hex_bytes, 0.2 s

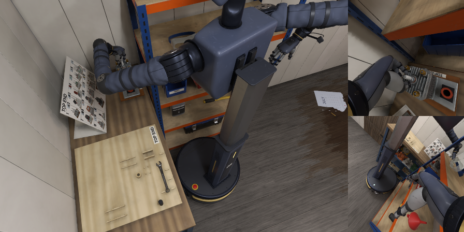R 581 893 949, 0 100 0, -88 0 -47, 96, tips 15 -12 123, 21 106 124, 4 106 125, -13 107 122, -28 104 102. L -352 928 1019, -1 100 1, -42 0 -91, 9, tips 15 -29 124, 15 -64 126, 7 -44 74, -10 -40 66, -22 -39 59. Base. Camera 1135, -3 83 55, 100 4 0

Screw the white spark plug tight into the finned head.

8008008008008008000008008008008008008008008008008008008008008008008008008007FE8017C7E42800800800800800800800800800800800800800800800800800800
